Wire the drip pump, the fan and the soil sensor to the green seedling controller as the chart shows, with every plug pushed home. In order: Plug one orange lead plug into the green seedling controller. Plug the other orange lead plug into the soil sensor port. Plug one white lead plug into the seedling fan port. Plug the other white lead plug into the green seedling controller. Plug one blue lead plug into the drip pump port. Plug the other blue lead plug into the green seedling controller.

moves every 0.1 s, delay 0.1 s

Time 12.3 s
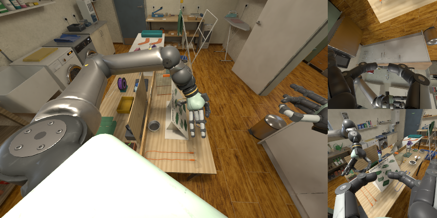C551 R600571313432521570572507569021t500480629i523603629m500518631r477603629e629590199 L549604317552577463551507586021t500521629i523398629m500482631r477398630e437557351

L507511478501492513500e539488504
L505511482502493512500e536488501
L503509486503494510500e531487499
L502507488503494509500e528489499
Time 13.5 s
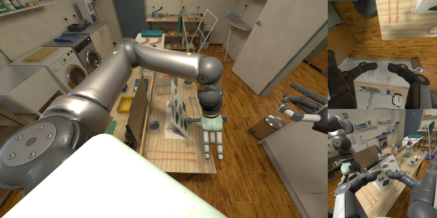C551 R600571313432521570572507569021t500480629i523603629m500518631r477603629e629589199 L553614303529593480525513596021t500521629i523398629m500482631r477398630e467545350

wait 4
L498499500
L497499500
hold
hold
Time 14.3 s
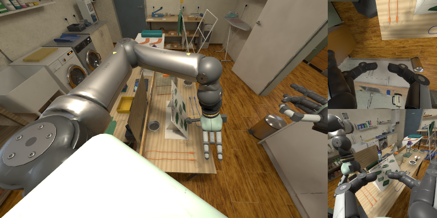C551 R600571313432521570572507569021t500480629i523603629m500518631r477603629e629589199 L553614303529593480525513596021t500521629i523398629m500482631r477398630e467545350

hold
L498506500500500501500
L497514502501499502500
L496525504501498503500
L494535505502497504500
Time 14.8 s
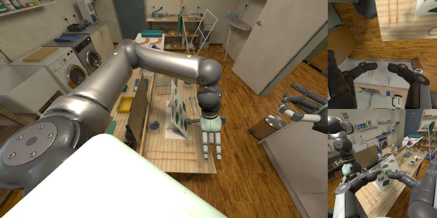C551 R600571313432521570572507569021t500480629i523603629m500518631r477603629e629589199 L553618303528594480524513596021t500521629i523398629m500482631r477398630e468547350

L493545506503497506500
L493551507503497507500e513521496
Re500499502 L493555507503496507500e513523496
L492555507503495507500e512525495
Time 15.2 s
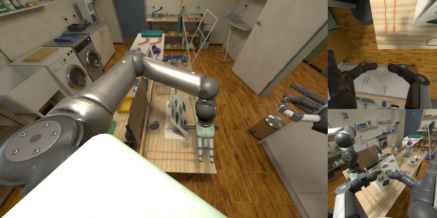C551 R600572313432521570572507569021t500480629i523603629m500518631r477603629e628590198 L551638306520597484519512597021t500521629i523398629m500482631r477399630e472556349

L492554507503496507500e512527494
L493553508503496506500e513526492
L492554508503496506500e515526490
L492553507503496507500
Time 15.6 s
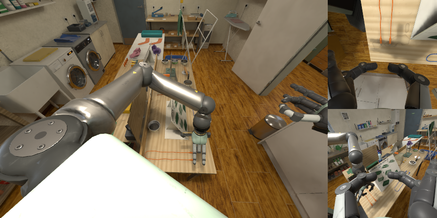C551 R600571313432521570572507569021t500480629i523603629m500518631r477603629e628590199 L548661310511599489511510599021t500521629i523398629m500482631r477399630e477567347

L493548507503497506500
L495539505503497504500
L495528504502498503500
L497517502501499502500
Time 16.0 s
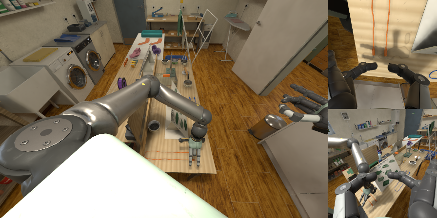C551 R600571313432521570572507569021t500480629i523603629m500518631r477603629e628590199 L545683313502600493505507600021t500521629i523398629m500482631r477399630e483577342

L498508501501499501500
hold
hold
hold
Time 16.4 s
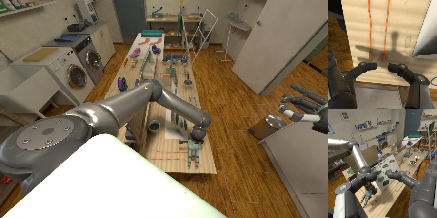C551 R600571313432521570572507569021t500480629i523603629m500518631r477603629e628590199 L545688314499600494504506600021t500521629i523398629m500482631r477399630e485580340

L499506500
L499515500
L498525500500499500500
L499530501501499499500
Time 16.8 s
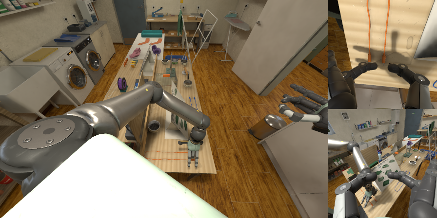C551 R600571313432521570572507569021t500480629i523603629m500518631r477603629e628590199 L545692314499600494504506600021t500521629i523398629m500482631r477399630e485582339

L499527501
L499519500
L499509500500499499500
hold
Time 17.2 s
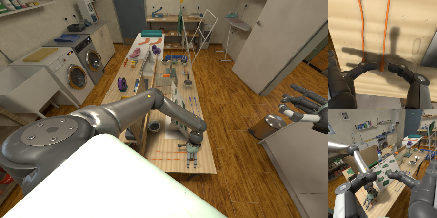C551 R600571313432521570572507569021t500480629i523603629m500518631r477603629e628590199 L545703314500600495503505600021t500521629i523398629m500482631r477399630e486588335

hold
hold
L499501500
L499504500
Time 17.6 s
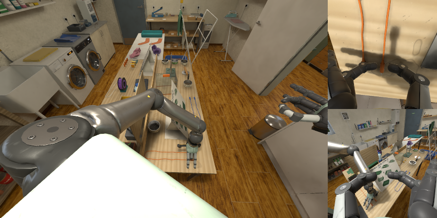C551 R600571313432521570572507569021t500480629i523603629m500518631r477603629e628590199 L545703314500600495502505600021t500521629i523398629m500482631r477399630e486589335

L498508499
L498510500
L498508499
L498506499
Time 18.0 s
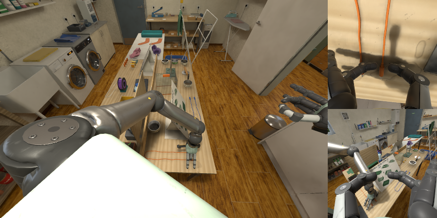C551 R600571313432521570572507569021t500480629i523603629m500518631r477603629e628590199 L545707314500600495502505600021t500521629i523398629m500482631r477399630e486591334

L499503500500500500500
hold
hold
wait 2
L499500499
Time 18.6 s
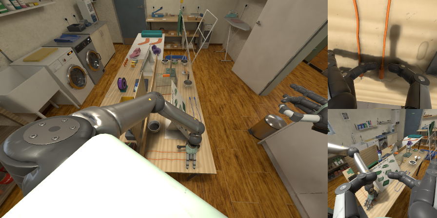C551 R600571313432521570572507569021t500480629i523603629m500518631r477603629e628590199 L545708314500600495502505600021t500521629i523398629m500482631r477399630e487592333

L499501499500499500500
hold
L498501500
hold
Lt500500501
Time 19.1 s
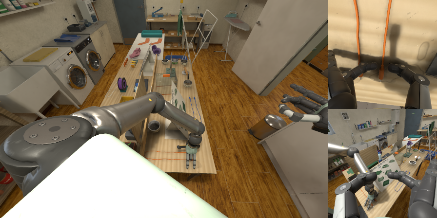C551 R600571313432521570572507569021t500480629i523603629m500518631r477603629e628590199 L545709314500600495501505600020t500520628i523398629m500482631r477399630e487592333

Lt500499501m500502500
Lt500496501m500505500
Lt500496501
Lt500496501m500505500
Lt500497501m500505500
Lt500497501m500505500
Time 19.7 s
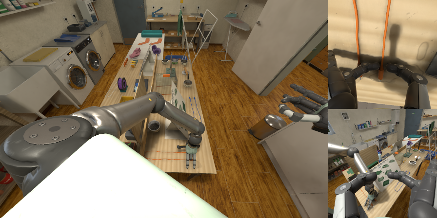C551 R600571313432521570572507569021t500480629i523603629m500518631r477603629e628590199 L545709315500600495501505600012t500516628i523398629m500487631r477399630e487592333

Lt500497501m500505500
Lt500497500m500505500
Lt500496500m500505500
Lt500501500m500501499
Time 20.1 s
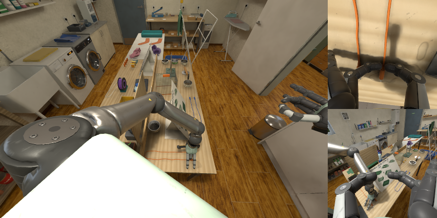C551 R600571313432521570572507569021t500480629i523603629m500518631r477603629e628590199 L545709315500600495501505600004t500514629i523398629m500492631r477399630e487592333

Lt500499499i500501501m500504497r500500499
Lt500496498i500505504m500507496r500502502
L498500499t500495498i500506505m500509495r500506505
L499496499i500506505r500507505
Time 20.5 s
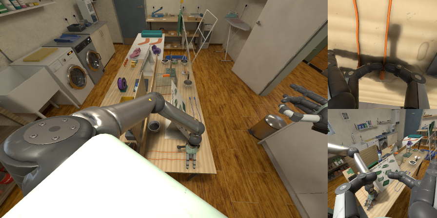C551 R600571313432521570572507569021t500480629i523603629m500518631r477603629e628590199 L545709314500600495501505600002t500513628i523399630m500494630r477401632e487592333

L499492499i500506505r500507505
L499490500t500497499i500507505m500505497r500507505
L498491500t500498499i500507505m500504498r500506504
L498494500r500503502
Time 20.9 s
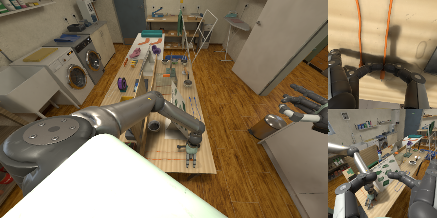C551 R600571313432521570572507569021t500480629i523603629m500518631r477603629e628590199 L545706314500600495501505600001t500513628i523407637m500494630r477409638e486591334

Lt500498499i500504502m500504498r500500499
Li500501501r500499499
Li500501500r500500499
R498500499500500499500 L499499499t500497499m500505497r500501500
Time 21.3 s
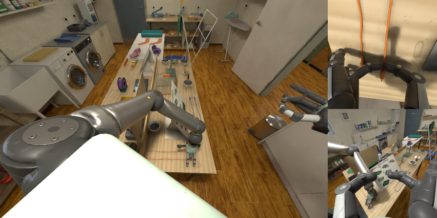C551 R600571313432521570572507569021t500480629i523603629m500518631r477603629e628590199 L544705314500600495501505600001t500513629i523412640m500494631r477411640e486590335

R496505500501500496500 L499496499t500496498i500502501m500507496r500504502
R494512500502500493500 L499493499i500505503r500505503
R492523501503499487500 L498489500i500507504r500505503e502491504
R490533502504499480500 L497485501m500507496r500505503e499489506
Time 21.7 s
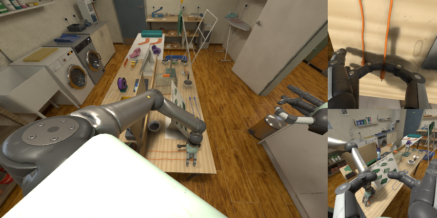C551 R599575313433525570572500569021t500480629i523603629m500518631r477603629e628590198 L544703314500600495501505600001t500513629i523415642m500494631r477416642e486589335

R487542502505499475500 L495481501500497500500t500495498r500505503
R485549502505499472500 L491478501500495499500t500496498i500503501r500504502
R484552503506499470500 L487476502499492498500i500499499m500505497r500499500
R484553503506500469500 L482476503499489498500i500496498r500496498
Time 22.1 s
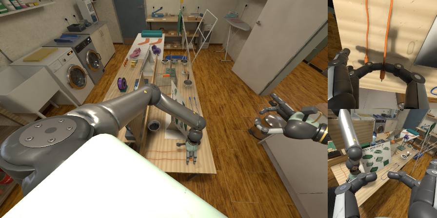C551 R594596315445544571564467569022t500480629i523603629m500519631r477603629e628590195 L542695315502600495496505600000t500512629i523421645m500494631r477421644e482585339

R485551503506500470500 L478477503499487498500i500494497r500495497
R485552502506499470500 L474478504498484497500m500506497r500496498
R485553502506499470500 L471480505498482497500i500497498r500497498
R485553503507499470500 L469481504498481497500r500498499
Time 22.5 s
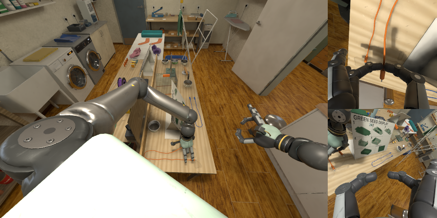C551 R589619316467557575541436566022t500479629i523603629m500519631r477603629e625595191 L533685316507600494474508596001t500512629i523415642m500494631r477415642e468581345

R485552503507499470500 L469481504498480496500
R485552503506500470500 L469481504498480496500e455488505
R485550502505500472500 L470482504499482497500e459487503
R486548501505500474500 L472483504499483497500
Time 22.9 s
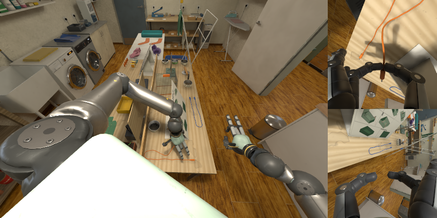C551 R583642318491559580507420559022t500479629i523603629m500519631r477603629e616608187 L520677319514599494448512584001t500512629i523414641m500494631r477414641e449577348

R485546498501500478500 L473482504498482497500
R480545494495501482500e472524504 L471482505498480496500
R475538492488503489500 L472483504499482496500
R469534488481504496500 L474484503499483497500
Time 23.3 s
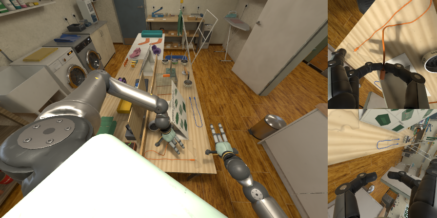C551 R576662316508562578483424562022t500479629i523603629m500519631r477603629e603619185 L508669321521598497427517566001t500512629i523414641m500494631r477414641e430573347

R466528486476505503500 L478486503499486498500
R465526484473506506500 L483489502499489498500
R468524483473506507500 L488492501499493498500
R470522483474506507500 L492495500499495499500
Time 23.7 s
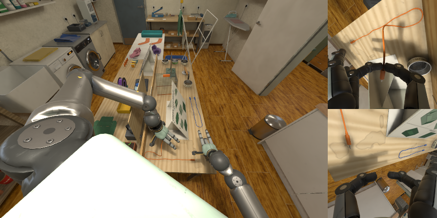C551 R561675310510586550490450586022t500479629i523603629m500519631r477603629e587630194 L499664322525597500416521551001t500512629i523414641m500494631r477414641e415569342

R471522483476506507500 L495497499500497500500
R472521485477505507500 L498498499
R476519487479504506500
R483512491485503504500 L502499499500500500500
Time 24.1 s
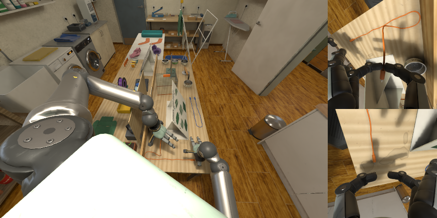C551 R549684303503598517501483599022t500479629i523603629m500519631r477603629e553638204 L498663323525597501415522547001t500512629i523414641m500494631r477414641e413568341

R490507494491502502500
R496503496
R499500498
hold
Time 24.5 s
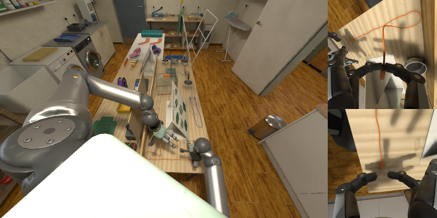C551 R545688300500600505503495600022t500479629i523603629m500519631r477603629e545638209 L498663323525597501415522547001t500512629i523414641m500494631r477414641e413568341

hold
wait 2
L501499498
hold
L501499498
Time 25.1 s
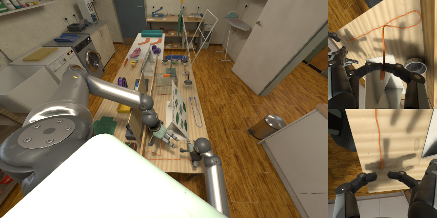C551 R545687301501600506503494600022t500479629i523603629m500519631r477603629e546638209 L498663323525597501415522547001t500512629i523414641m500494631r477414641e413568341

hold
hold
R500507499
R500515499
R500525499499500500500
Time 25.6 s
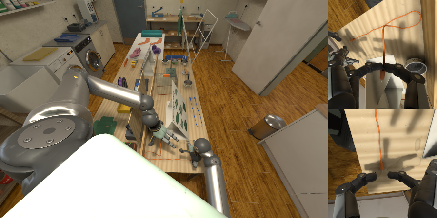C551 R545690301501600506503494600022t500479629i523603629m500519631r477603629e546638209 L498663323526597501415522547001t500512629i523414641m500494631r477414641e413568341

R500531500 L501499499
R500526500500500501500
R500519499
R499509499
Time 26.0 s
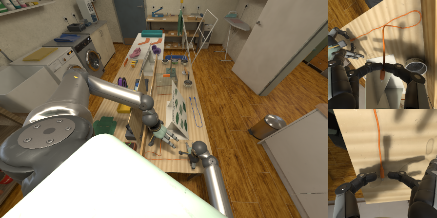C551 R545701301500600504503496600022t500479629i523603629m500519631r477603629e552638210 L498663323525597501415522547001t500512629i523414641m500494631r477414641e413568341

hold
R500499499
hold
R501500498
R501502499
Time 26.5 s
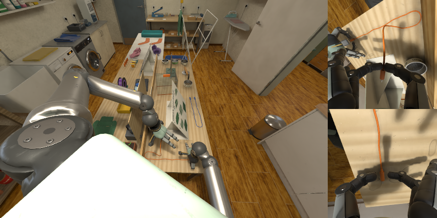C551 R545703301500600504503496600022t500479629i523603629m500519631r477603629e553638210 L498663323526597501415522547001t500512629i523414641m500494631r477414641e413568341

R501505499
R501509499
R501512498501500500500
R501511498
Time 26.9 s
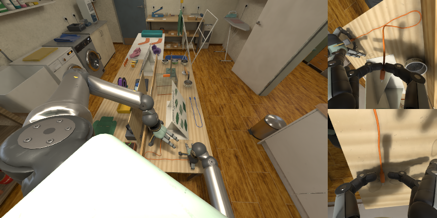C551 R545706301500600504503496600022t500479629i523603629m500519631r477603629e554638211 L498663323525597501415522547001t500512629i523414641m500494631r477414641e413568341

R501508499
hold
R500501499t500500501
hold
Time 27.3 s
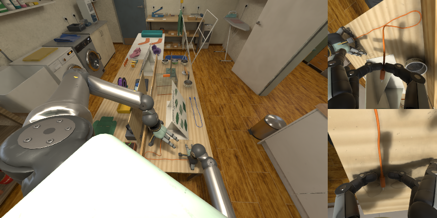C551 R545709301500600505503495600021t500480628i523603629m500519631r477603629e556638211 L498663323526597501415522547001t500512629i523414641m500494631r477414641e413568341

hold
Rt500503501m500496500
Rt500504501m500495500
Rt500504501m500495500
Rt500503501m500495500
Rt500503501m500495500
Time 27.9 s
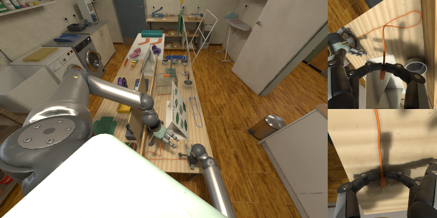C551 R545709301500600505503495600013t500483628i523603629m500514631r477603629e556638211 L498663323525597501415522547001t500512629i523414641m500494631r477414641e413568341

Rm500495500
Rt500503501m500495500
Rt500503501m500495500
Rt500499500m500499499
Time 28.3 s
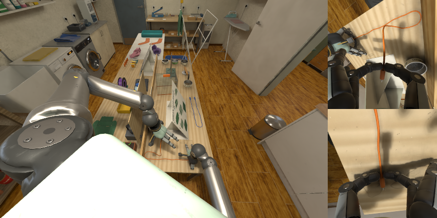C551 R545709301500600505503495600006t500486629i523603629m500509631r477603629e556638211 L498663323525597501415522547001t500512629i523414641m500494631r477414641e413568341

Rt500501499i500499501m500496497r500499501
Rt500502498i500495504m500493495r500495504
Rt500503498i500492506r500492506
R501498499t500504499m500493497
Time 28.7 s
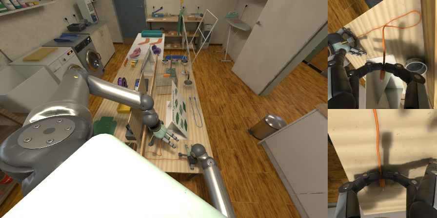C551 R545709301500600505503495600003t500486627i523599632m500507629r477599632e556638211 L498663323525597501415522547001t500512629i523414641m500494631r477414641e413568341

R501494499i500494505m500493497r500494505
R500491499t500503500i500493504m500495498r500493504
R499490498t500502500i500493504m500497499r500493504
R500492498i500496502r500496502
